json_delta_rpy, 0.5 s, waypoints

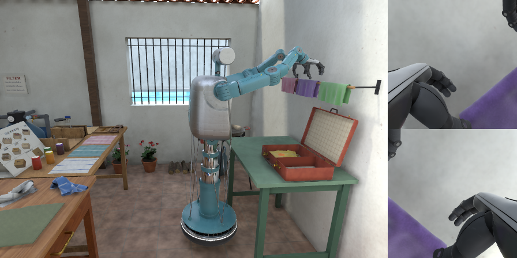R 701 -91 611, 37 1 -93, 93 1 37, 58, tips 15 10 124, 21 83 125, 4 83 126. L 699 96 610, 38 0 -93, -93 0 -38, 57, tips 15 -10 125, 21 -83 125, 4 -83 125. Base. Camera -261 -1624 682, 8 96 -27, 100 -8 0

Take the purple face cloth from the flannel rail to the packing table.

{"right": {"position": {"x": 10.5, "y": -1.3, "z": -39.6}, "rotation": {"roll": -0.1, "pitch": -0.6, "yaw": -0.1}, "grip": 0.61, "thumb": {"thumb_x": 0.2, "thumb_y": -0.2, "thumb_z": 0.1}, "index": {"index_x": 0.0, "index_y": -0.2, "index_z": 0.0}, "middle": {"middle_x": 0.0, "middle_y": -0.2, "middle_z": 0.0}}, "left": {"position": {"x": 10.3, "y": -0.2, "z": -40.1}, "rotation": {"roll": 0.1, "pitch": 0.5, "yaw": 0.6}, "thumb": {"thumb_x": 0.2, "thumb_y": -0.4, "thumb_z": -0.1}, "index": {"index_x": 0.0, "index_y": -0.2, "index_z": 0.0}, "middle": {"middle_x": 0.0, "middle_y": -0.2, "middle_z": 0.0}}, "base": {"forward": 0.0, "left": -0.1, "turn_left": 0.0}}
